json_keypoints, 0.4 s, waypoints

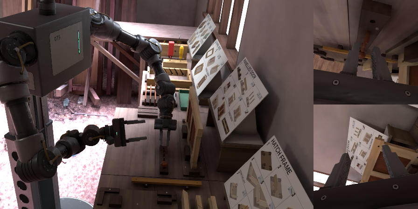R 480 -12 279, 87 48 10, 30 -36 -88, 56. L 506 227 63, 25 -66 -70, 94 35 0, 22. Base. Camera 878 -1045 1015, -28 83 -49, 93 36 7
{"right": {"points": [375.2, -69.1, 266.2, 468.4, 1.9, 312.5, 491.6, -25.8, 245.0]}, "left": {"points": [475.9, 306.5, 147.9, 525.2, 234.1, 63.3, 486.1, 219.5, 63.3]}, "base": [0.0, 0.0, 0.000]}

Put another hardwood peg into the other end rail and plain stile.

{"right": {"points": [375.3, -69.2, 266.1, 468.4, 1.8, 312.4, 491.6, -25.8, 245.0]}, "left": {"points": [480.5, 293.7, 127.1, 530.0, 221.5, 42.4, 490.9, 206.8, 42.4]}}
